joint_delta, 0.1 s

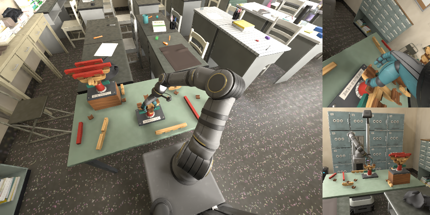R joints 50 40 56 109 6 49 -95, 424 81 163, -4 0 -100, -3 100 0, 47, tips 13 10 104, 18 69 105, 3 69 105. Torso joints 584. Base. Head -17 55. Camera 9 137 766, 55 -17 -82, -30 -96 0

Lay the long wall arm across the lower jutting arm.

R472472522485518512542499t500500500i500499500m500500500 B500500500
